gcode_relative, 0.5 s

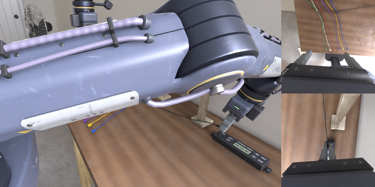R 664 -211 874, -6 30 -95, 98 18 0, 5. L 396 194 1052, 0 0 -100, 0 -100 0, 110. Camera 213 -450 1190, 48 76 -43, 85 -52 2

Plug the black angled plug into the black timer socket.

T1 G91 G1 X1.1 Y0.1 Z-5.7 A-0.7 B-0.1 C0.0 S0.0
